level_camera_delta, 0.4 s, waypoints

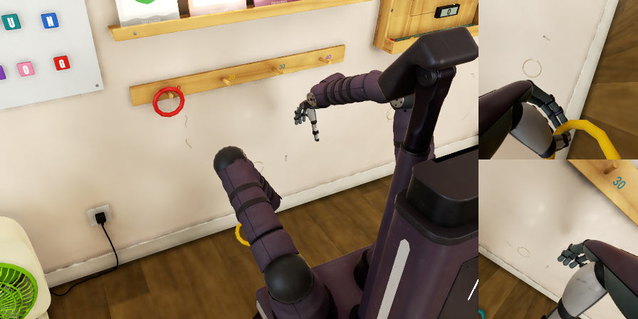R 244 845 1338, 0 100 0, -41 0 91, 114, tips 15 -24 137, 21 109 141, 4 109 141, -13 110 136, -28 111 118. L 33 1220 1236, -26 93 27, -21 22 -95, 11, tips 15 -27 139, 21 -52 141, 4 -53 141, -13 -47 136, -27 -49 121. Camera 1442, -1 59 81, 100 1 0

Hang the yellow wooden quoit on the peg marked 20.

R500500500500500500500 L493378522519512522490t502480495i499510496m501506498r500500500l500500500
